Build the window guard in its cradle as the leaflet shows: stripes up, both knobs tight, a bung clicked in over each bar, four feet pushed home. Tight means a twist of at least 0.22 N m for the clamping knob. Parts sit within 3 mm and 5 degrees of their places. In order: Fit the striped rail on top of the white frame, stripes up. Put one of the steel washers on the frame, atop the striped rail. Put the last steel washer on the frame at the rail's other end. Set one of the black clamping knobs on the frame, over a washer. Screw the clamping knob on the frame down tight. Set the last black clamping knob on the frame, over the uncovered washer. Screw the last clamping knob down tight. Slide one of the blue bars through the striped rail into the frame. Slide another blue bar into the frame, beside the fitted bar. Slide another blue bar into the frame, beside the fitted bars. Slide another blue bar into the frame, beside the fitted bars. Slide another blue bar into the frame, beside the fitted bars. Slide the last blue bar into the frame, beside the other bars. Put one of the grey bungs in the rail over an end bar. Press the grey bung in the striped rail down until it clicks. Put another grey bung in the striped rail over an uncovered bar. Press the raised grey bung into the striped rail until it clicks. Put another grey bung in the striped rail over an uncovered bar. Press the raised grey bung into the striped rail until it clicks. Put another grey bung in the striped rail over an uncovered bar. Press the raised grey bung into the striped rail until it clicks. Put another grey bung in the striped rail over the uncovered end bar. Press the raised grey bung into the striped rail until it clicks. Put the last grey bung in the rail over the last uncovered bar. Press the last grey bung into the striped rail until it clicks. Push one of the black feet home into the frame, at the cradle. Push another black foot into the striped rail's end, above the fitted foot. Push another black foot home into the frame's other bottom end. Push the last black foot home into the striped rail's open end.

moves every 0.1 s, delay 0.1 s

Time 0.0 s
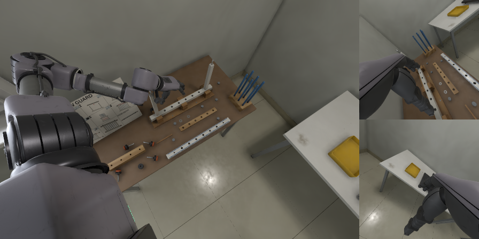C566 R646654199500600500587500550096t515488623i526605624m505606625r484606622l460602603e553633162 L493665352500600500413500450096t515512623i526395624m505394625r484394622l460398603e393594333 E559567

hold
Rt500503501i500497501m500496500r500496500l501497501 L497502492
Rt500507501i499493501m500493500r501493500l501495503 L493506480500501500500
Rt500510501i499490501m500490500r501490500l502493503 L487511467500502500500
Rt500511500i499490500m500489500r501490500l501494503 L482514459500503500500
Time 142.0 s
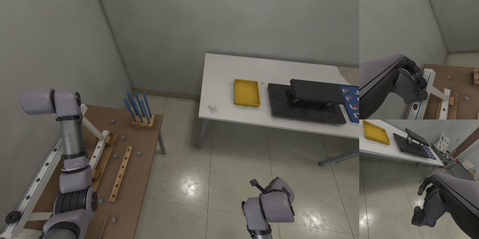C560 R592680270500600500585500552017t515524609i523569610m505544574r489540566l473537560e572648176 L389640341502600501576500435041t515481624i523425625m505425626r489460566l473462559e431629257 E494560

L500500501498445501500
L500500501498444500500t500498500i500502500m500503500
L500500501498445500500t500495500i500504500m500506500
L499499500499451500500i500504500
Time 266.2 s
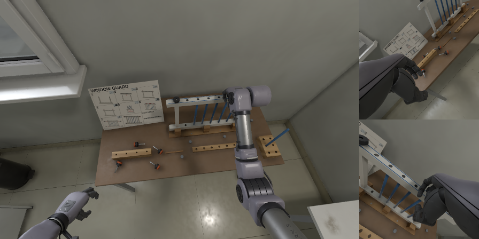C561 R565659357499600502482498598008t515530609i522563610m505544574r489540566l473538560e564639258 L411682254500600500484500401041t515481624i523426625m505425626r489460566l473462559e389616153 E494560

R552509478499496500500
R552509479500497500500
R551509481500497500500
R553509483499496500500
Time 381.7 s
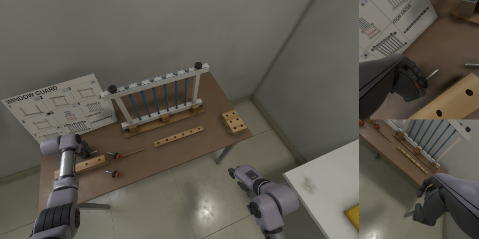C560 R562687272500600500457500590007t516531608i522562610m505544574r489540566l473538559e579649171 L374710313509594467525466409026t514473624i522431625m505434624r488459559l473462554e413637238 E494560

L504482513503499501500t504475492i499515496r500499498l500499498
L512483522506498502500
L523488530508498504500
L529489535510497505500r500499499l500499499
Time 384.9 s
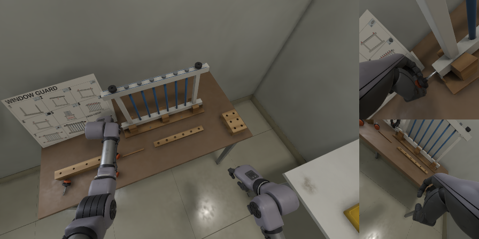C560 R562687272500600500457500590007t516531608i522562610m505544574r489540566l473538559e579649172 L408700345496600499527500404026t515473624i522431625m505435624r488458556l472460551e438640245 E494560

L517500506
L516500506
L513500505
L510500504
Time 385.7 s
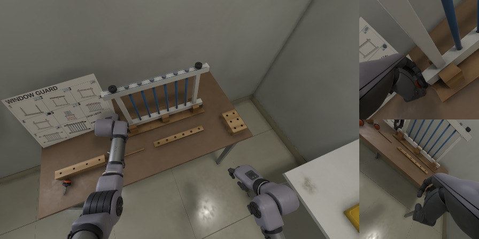C561 R562687272500600500457500590007t516531608i522562610m505544574r489540566l473538559e579649172 L416700348495600499527500404026t514473624i522431625m505435624r488458556l472460551e443638247 E494560

hold
L502500501
L501500500t504480494i499512497m500508497
Lt501493498i500504499m500503499
Lt500501500i500499500m500499500
hold
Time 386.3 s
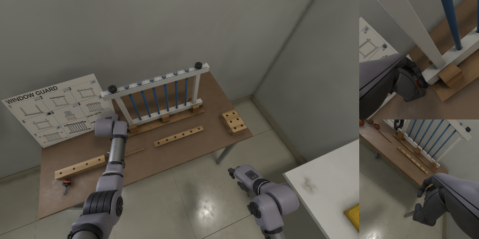C561 R562687272500600500457500590007t516531608i522562610m505544574r489540566l473538559e579649172 L416700348496600499527500404028t514475624i523430625m505434625r488458556l472460551e443638247 E494560

Li500499500m500499500
Lt501500500i500499500m500499500
Lt501502500i500497500m500497500
Lt501507500i501494500m500493500r500501503l500501502
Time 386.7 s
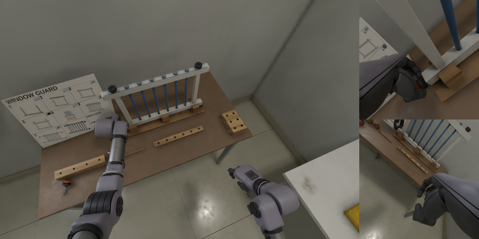C560 R562687272500600500457500590007t516531608i522562610m505544574r489540566l473538559e579649172 L416700348496600499527500404032t513477624i523428625m505432625r488458556l472460551e443638247 E494560

Lt502509500i501494500m500492500r500501505l500501504
Lt501506500i500497500r500501505l501502505
Lt501502500r500501506l500501505
Lt500499500i500501500r500501505l500501504
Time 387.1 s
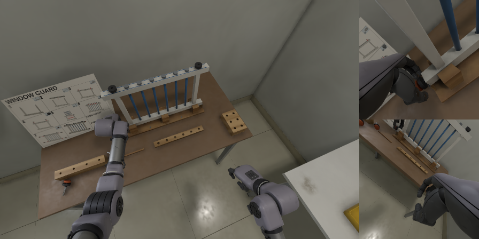C560 R562687272500600500457500590007t516531608i522562610m505544574r489540566l473538559e579649171 L416700348496600499527500404045t515484624i523423625m505424625r489459563l473462557e443638247 E494560

L500498500r500501504l500500503
L500487500
L500475500500501500500l500500501
L498468498499505500500
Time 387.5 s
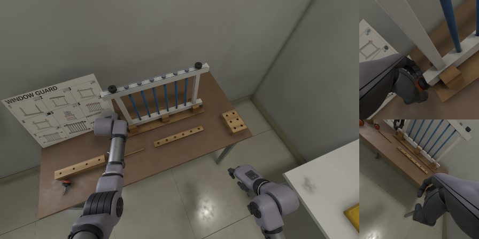C560 R562687272500600500457500590007t516531608i522562610m505544574r489540566l473538559e579649172 L416695348496600499527501404044t515483624i523424625m505424625r489460566l473462559e443639246 E494560

L496465494498509501500
L491465486497514501500
L487467479496518502500
L483471474495519502500
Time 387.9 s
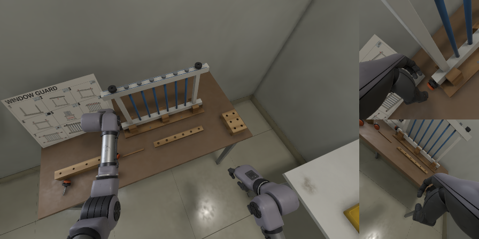C560 R562687272500600500457500590007t516531608i522562610m505544574r489540566l473538559e579649171 L412679341493600497506497400044t515483624i523424625m505424625r489460566l473463559e438641243 E494560

L482474470496520502500
L482478468496520502500
L482483466496520502500
L481486465496520503500
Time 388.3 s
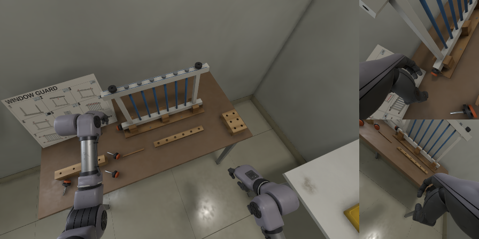C560 R562687272500600500457500590007t516531608i522562610m505544574r489540566l473538559e579649171 L406672330488599495482493402044t515483624i523424625m505424625r489460566l473463559e427644235 E494560

L481490464496520503500
L481493463497520503500
L480496463497520503500
L481500464497519503500
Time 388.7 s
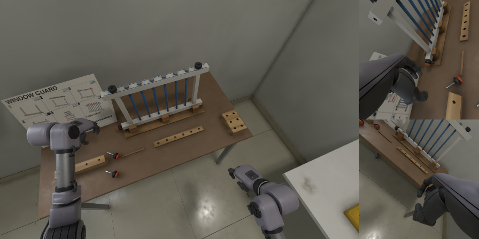C560 R562687272500600500457500590007t516531608i522562610m505544574r489540566l473538559e579649171 L398668315482598495456488411044t515483624i523424625m505424625r489460566l473463559e413644224 E494560

L481503464497519503500
L481506464498520503500
L481509465498519503500
L481511466499520503500
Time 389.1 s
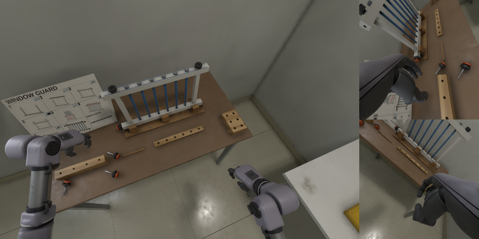C560 R562687272500600500457500590007t516531608i522562610m505544574r489540566l473538559e579649172 L390670301475597499434482427044t515483624i523424625m505424625r489460566l473463559e397640210 E494560

L482512468499519503500
L482514469499519504500
L482516470500519504500
L482517472500519504500
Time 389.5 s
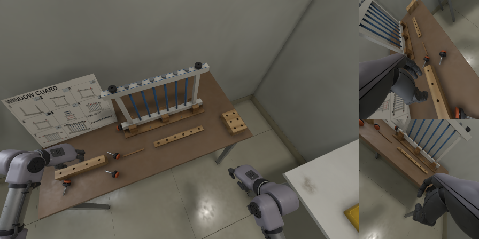C560 R562687272500600500457500590007t516531608i522562610m505544574r489540566l473538559e579649172 L382676289470595505418477448044t515483624i523424625m505424625r489460566l473463559e385633197 E494560

L482518473500519504500
L482520475501519504500
L481521476501520504500
L481522478501520504500
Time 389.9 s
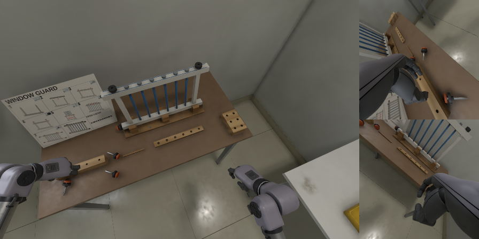C560 R562687272500600500457500590007t516531608i522562610m505544574r489540566l473538559e579649172 L373685278467593516407472475044t515483624i523424625m505424625r489460566l473463559e379625188 E494560

L481523481502519503500
L482525485502519503500
L484525489502518503500
L488521495501514503500
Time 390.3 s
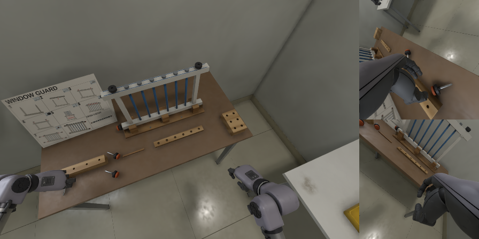C561 R562687272500600500457500590007t516531608i522562610m505544574r489540566l473538559e579649172 L366695273470591527405469499044t515483624i523424625m505424625r489460566l473463559e378625187 E494560

L492515498501510502500
L496507501
hold
L500500500500500501500
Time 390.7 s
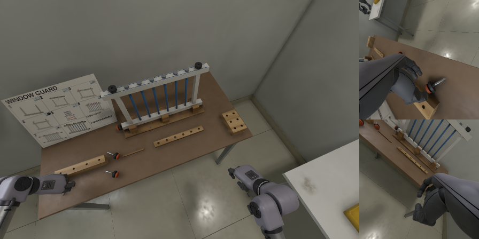C560 R562687272500600500457500590007t516531608i522562610m505544574r489540566l473538559e579649171 L365698273470591530406468505044t515483624i523424625m505424625r489460566l473463559e380627188 E494560

hold
hold
hold
L497511504498501500500
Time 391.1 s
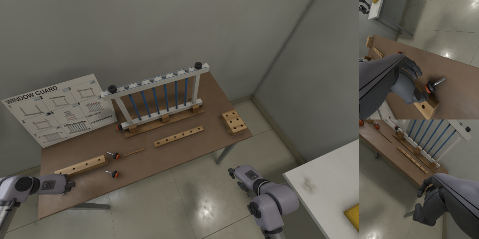C560 R562687272500600500457500590007t516531608i522562610m505544574r489540566l473538559e579649172 L365698273470590530406467505044t515483624i523424625m505424625r489460566l473463559e380627188 E494560

L494522507495503501500
L494527509
L494524508498501500500
L494519504
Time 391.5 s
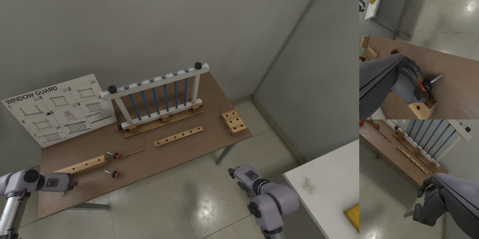C560 R562687273500600500457500590007t516531608i522562610m505544574r489540566l473538559e579649171 L362707276470592527406467509044t515483624i523424625m505424625r489460566l473463559e388635198 E494560

L496513503
hold
hold
L500502499
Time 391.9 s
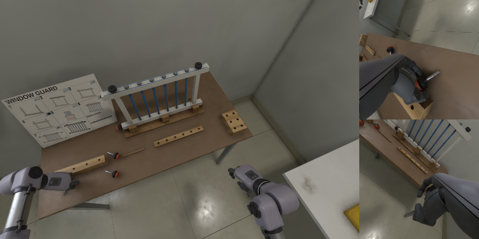C560 R562687272500600500457500590007t516531608i522562610m505544574r489540566l473538559e579649171 L361710277471592527406467509042t515482624i523425625m505425625r489460566l473463559e390636202 E494560

Lt500497500i500503500m500503500
Lt500495500i500504500m500504500
Li500504500
Lt500496500i500504500m500504500
Lt500496500i500504500m500504500
Lm500504500
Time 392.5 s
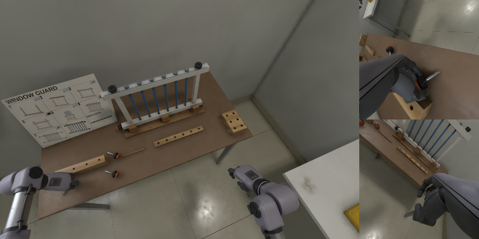C560 R562687272500600500457500590007t516531608i522562610m505544574r489540566l473538559e579649171 L361710276470592526406467509034t515478624i523430625m505429625r489460566l473463559e390636201 E494560

Lt500501500i500498500m500504500
Lm500504500
Lm500504500
Lm500504500
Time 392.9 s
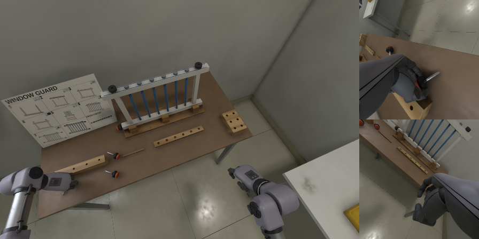C560 R562687272500600500457500590007t516531608i522562610m505544574r489540566l473538559e579649171 L361710276470592527406467509032t515479624i523430625m505434625r489460566l473463559e390636201 E494560

Lm500504500
Lm500504500
Lt500498500m500499500
Lt501487497i500504499m500504498r500500499l500500499
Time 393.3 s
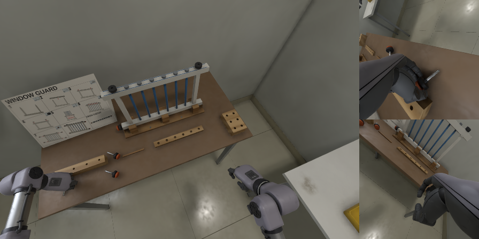C560 R562687272500600500457500590007t516531608i522562610m505544574r489540566l473538559e579649171 L361710276470592527406467509031t515479624i523430625m505437625r489460566l473463559e390636201 E494560

Lt502477494i499509498m500508496r500500497l500500497
Lt502472491i499513497m500513494
Lt502475492m500514493r500500497
Lt502478494i499511497m500514494r500500497l500500498
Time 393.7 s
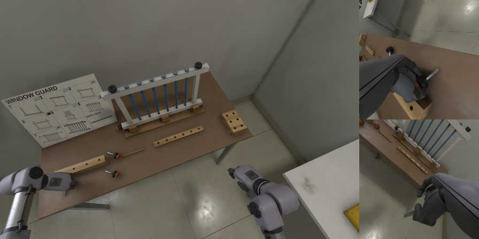C560 R562687272500600500457500590007t516531608i522562610m505544574r489540566l473538559e579649171 L361710276470592527406467509026t515475623i522431625m505436625r489460563l473463557e390636201 E494560

Lt502483496i499508498m500511496l500500498
Lr500500497l500500498
Lr500499497l500499498
L502495499l500499498
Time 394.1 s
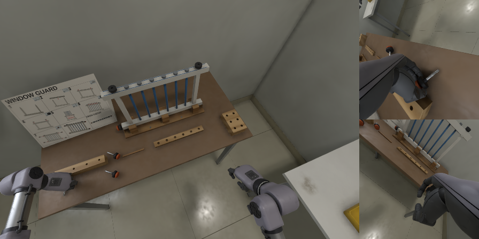C560 R562687272500600500457500590007t516531608i522562610m505544574r489540566l473538559e579649171 L361710276470592527406467509026t515476624i522432625m505437625r489460560l473463554e390636201 E494560

L504486497500499500500
L507476496499495500500r500499498l500499498
L508468499499490498500
L509464504498485497500t502479494i499509498m500512495
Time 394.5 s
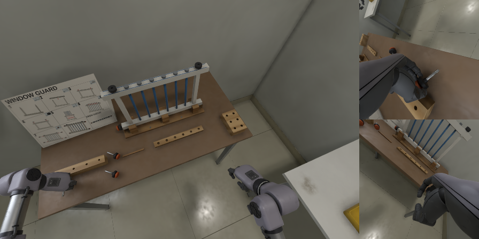C560 R562687272500600500457500590007t516531608i522562610m505544574r489540566l473538559e579649172 L364702275469592524405467503026t515476624i522432625m505437625r488458557l473461552e386633195 E494560

L508462509498482496500t502476493i499510498m500513495r500499499l500499499
L508462514499482496500t502473491i499511497m500514493
L508462517499481496500
L507463519499481496500t502477493i499510497m500513494
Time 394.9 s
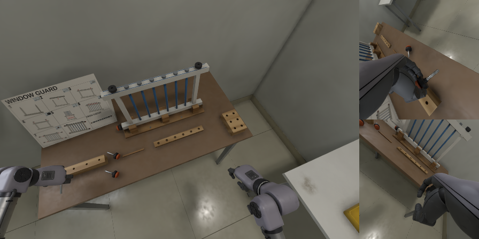C560 R562687272500600500457500590007t516531608i522562610m505544574r489540566l473538559e579649172 L367688279468594515406471482026t515475624i522432625m505437625r488457556l472460551e380627194 E494560

L506464521500481496500t502482495i500507498m500511495
L506467522500482496500m500511496
L506469524500481496500
L507470526500481496500
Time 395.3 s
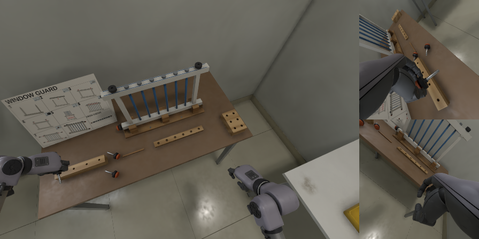C560 R562687272500600500457500590007t516531608i522562610m505544574r489540566l473538559e579649171 L370672288471596505414476455026t515475624i522432625m505437625r488457556l472460551e379625199 E494560

L507472527500481496500
L507474527501482497500
L508475528501481497500
L509475528501481497500
